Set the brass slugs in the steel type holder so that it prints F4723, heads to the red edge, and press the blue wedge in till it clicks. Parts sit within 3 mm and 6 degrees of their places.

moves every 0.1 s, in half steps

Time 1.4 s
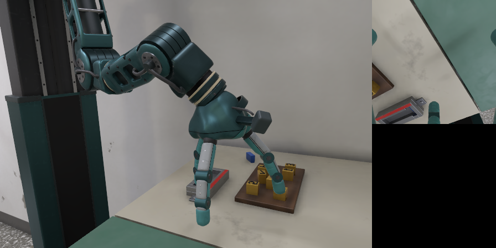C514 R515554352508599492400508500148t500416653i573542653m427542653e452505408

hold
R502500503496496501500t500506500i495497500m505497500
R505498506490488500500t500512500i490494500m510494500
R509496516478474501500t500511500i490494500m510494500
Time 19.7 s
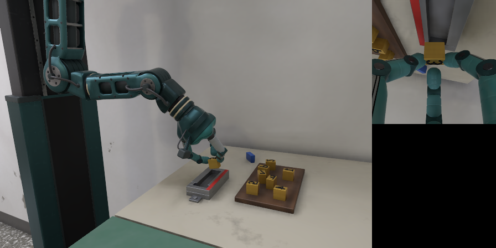C514 R517563419542581541440490579016t500479652i519511652m495503645e421508434

hold
R499502498
hold
hold
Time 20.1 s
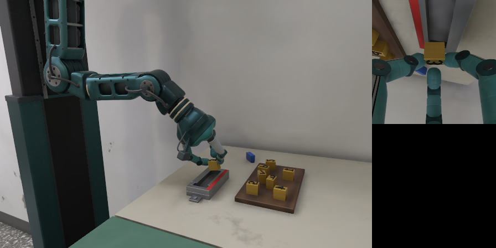C514 R517563419542581541440490579016t500479652i519511652m495503645e421508434

hold
R501502502
R503506500
R503508500
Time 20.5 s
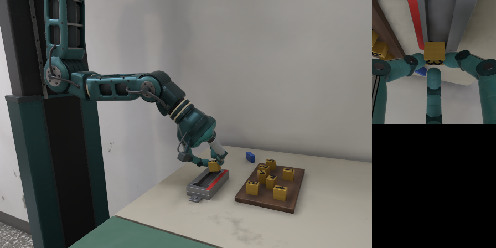C514 R517564419541581541440490579016t500479652i519511652m495503645e422508434

R501508502
R498506501501500502500
R497504502502500503500
R500502500507500513500
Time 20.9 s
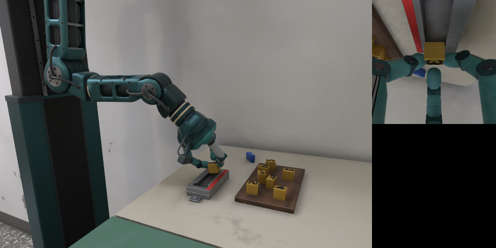C514 R516566420539581543440488579016t500479652i519511652m495503645e422508434

R505504496510500520500
R506506495510500520500
R508508497510500517500
R507508500508500514500
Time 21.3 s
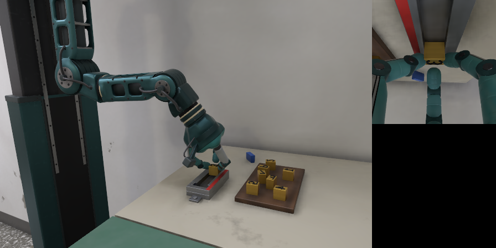C514 R518567419528583549443473578016t500479652i519511652m495503645e430509431

R507506503
R505504504t500506498i492496497
R501502502t500501500i499500500
Rt500499500i501500500m499500500
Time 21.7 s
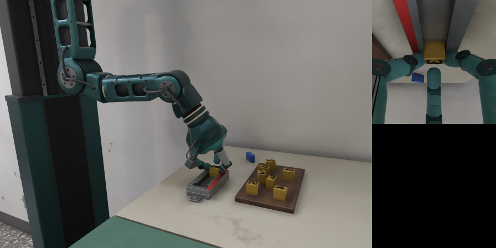C514 R518568420526583549443472578017t500478653i520512653m495503645e432509430

Rt500499499i501501499m498501500
Rt500498499i501501499m497502500
Rt500497500i502501500
Rt500496500i503502500m497502501
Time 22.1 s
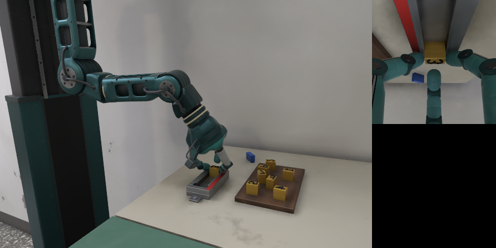C514 R518568420526583549443472578023t500475652i523513652m492504645e432509430

Rt500498500
R502492499t500499500i501500500m493504503
R503484500i499499500
R517472503500498500500m492505503
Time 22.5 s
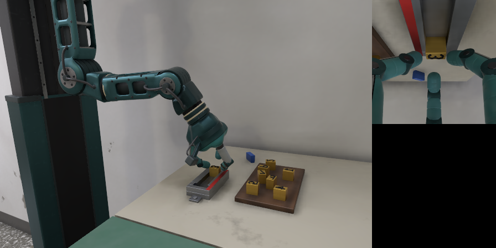C514 R519566420526583549443472578029t500474652i524514652m486508648e432509430

R537466508500494500500t500499500m492505503
R563472512500488500500m493504503
R583482516500486500500m495503502
R596490520500484500500m497502502
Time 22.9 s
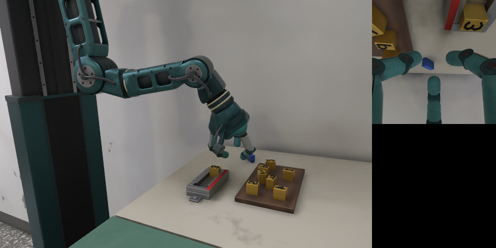C514 R534560423522583551437472572036t500473652i523513652m479512651e444508426

R600494519500484500500
R594498518500484500500
R583500516500486500500
R562500514500490500500
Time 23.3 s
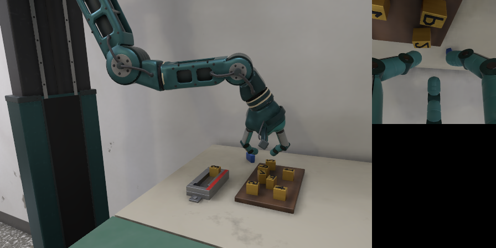C514 R554560427515583554429471564037t500473652i523513652m477513652e466503422

R537500508499494498500
R517500503
hold
hold
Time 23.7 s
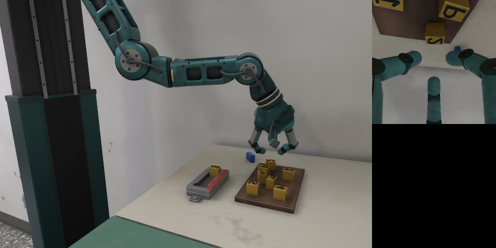C514 R557560428515583554427472563037t500473652i523513652m477513652e472500421

hold
R500514500
R500528500
R500532500
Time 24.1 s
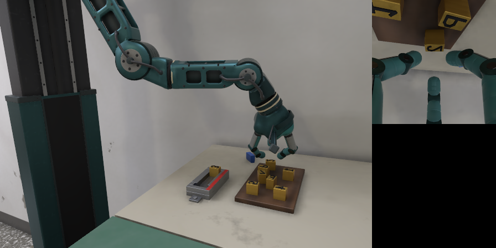C514 R557564428515583554427472563037t500473652i523513652m477513652e472500421

R500530500
R500520500
R500512500t500502500i498499500m502499500
Rt500504500i496498500m504498500
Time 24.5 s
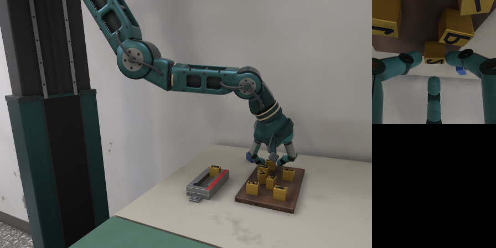C514 R557568428515583554428472563035t500474652i522513652m478513652e473500421

R500500500m504498500
Rt500504500i496498500m504498500
Rt500504500i501500500m504498500
Rt500502499i497498498m503498498
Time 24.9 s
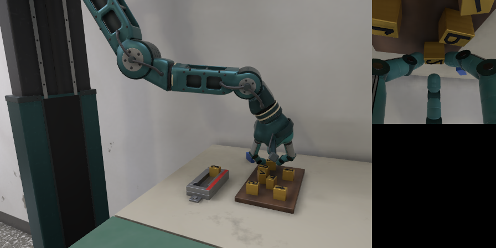C514 R557568428515583554428472563028t500478653i521512653m483510652e473500421

Rt500505497i491495495m507496496
R500496500t500509496i485491493m511493494
R499486498t500510496m510494495
R493472497t500511496
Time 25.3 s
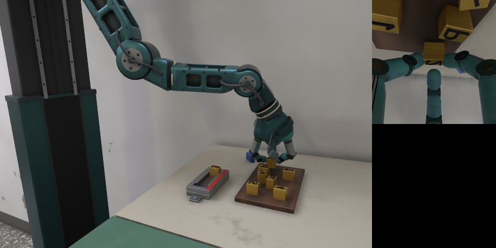C514 R557566427515583554428472563017t500478652i518510651m493504647e472500421

R474454492500504497500
R449442485498508494500
R415452478496512488500
R387472470495516486500
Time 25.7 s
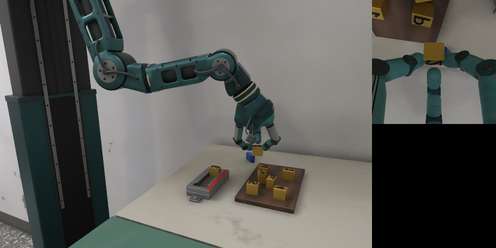C514 R543556423524583550431479569016t500478652i518511652m495503646e457506423

R372496466494518485500
R374514465494518485500
R393530471495514486500
R420536478497510490500
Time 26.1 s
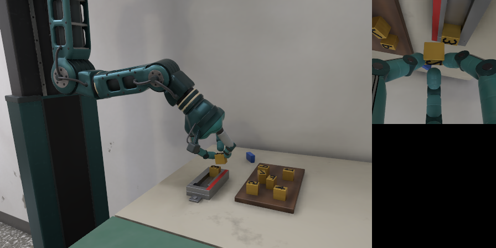C514 R519559416539581543438489578016t500478652i518511652m495503646e428509432

R455530488498506494500
R482520496499504498500
R496510498
R499504498
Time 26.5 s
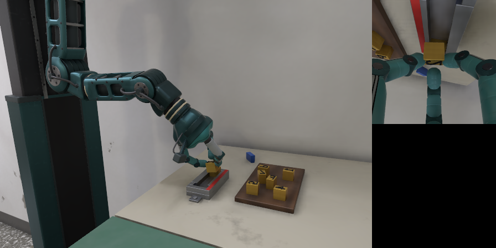C514 R515563415542581541440491579016t500478652i518511652m495503646e422508436

hold
hold
hold
R500502503
R500506503500502500500
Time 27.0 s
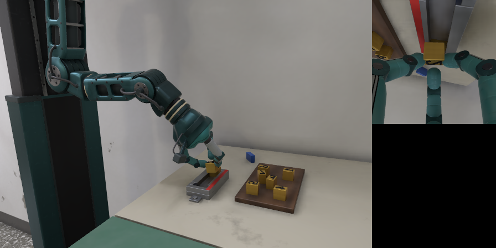C514 R515563415542581541440491579016t500478652i518511652m495503646e422508435

R500510503
R500510503
R500506503501500502500
R497502502502500506500
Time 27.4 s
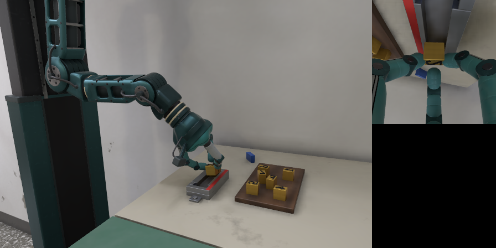C514 R515565416542581541441490580016t500478652i518511652m495503646e422508435

R500502500507500513500
R505504496511500519500
R506506495511500522500
R508508497508500519500
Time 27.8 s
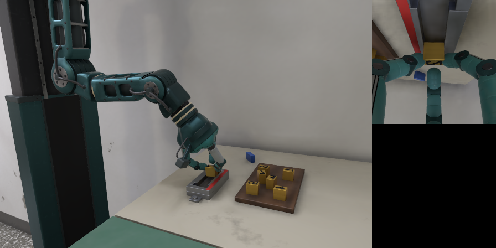C514 R515566415532583546443478579016t500478652i518511652m495503646e428509432

R507508500507500513500
R505506504
R504506505t500506497i493496497
R501502502t500501500i499500500
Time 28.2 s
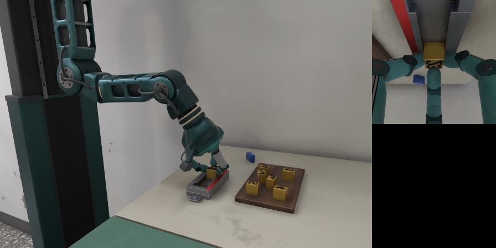C514 R516568416527583549444472578016t500478652i519511652m495503646e432509430

Rt500499500i501500500m499500500
Rt500498500i501501500m498501500
Ri501501499m497502500
Rt500498500i502501500
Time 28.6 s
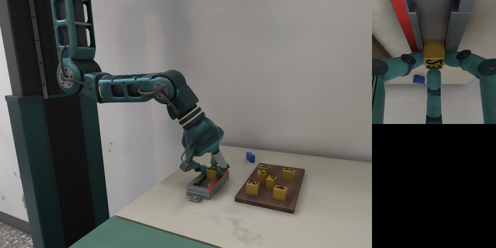C514 R516568416527583549444472578021t500476652i521512652m493504646e432509430

Rt500497500i502501500m497502501
Rt500498500m497502501
R502496499m493504503
R502488499
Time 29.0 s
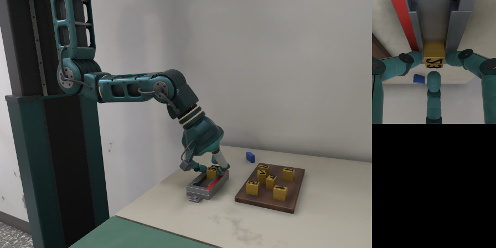C514 R516567416527583549444472578028t500474652i523513652m488507648e432509430

R506478498500506500500t500501500i499500500m489506505
R512470496500516500500
R524470492500530500500
R537478490501544502500
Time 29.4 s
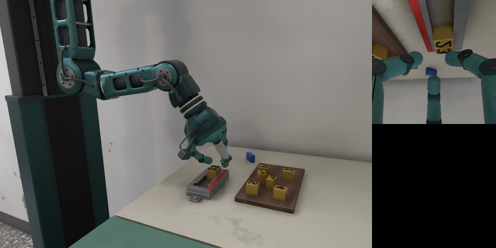C514 R520561414535583543458472587033t500475652i522513652m479512652e432509430

R546486489500554500500m499501501
R553492489500560500500
R558496488500566500500
R561496486500570500500
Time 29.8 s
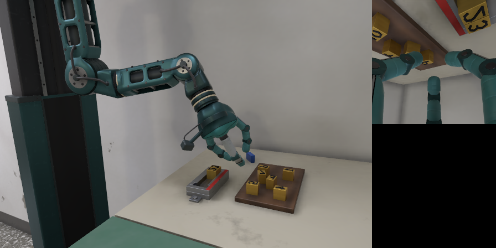C514 R533560411551583523502472596034t500475652i522513652m478513653e438509428

R561498486500572500500
R562500487500570500500
R553502489500560500500
R539500492500542500500
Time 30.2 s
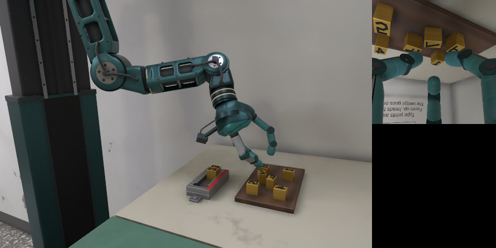C514 R545560408556583497547472584034t500475652i522513652m478513653e454507428

R521500495500524500500
hold
hold
hold
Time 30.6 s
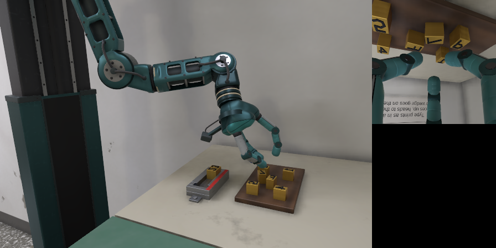C514 R547560407555583493552472581034t500475652i522513652m478513653e458506428

hold
R503516500
R503530500
R500532500
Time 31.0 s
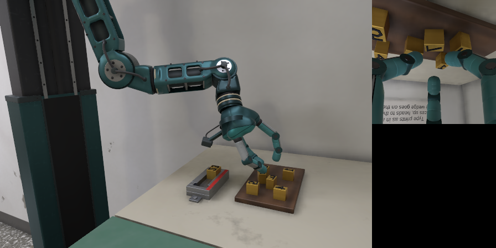C514 R547564407555583493552472581034t500475652i522513652m478513653e458506428

R500528500
R500520500
R500512500t500502500i498499500m503498500
Rt500504500i497498500m505497500
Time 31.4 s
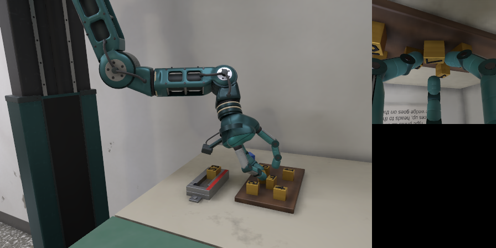C514 R547568407555583493552472581032t500476652i521512652m479512653e459506428

R500500500
Rt500502500i501500500m504498500
Rt500503499i495497498m504497498
Rt500507497i489494495m509495495
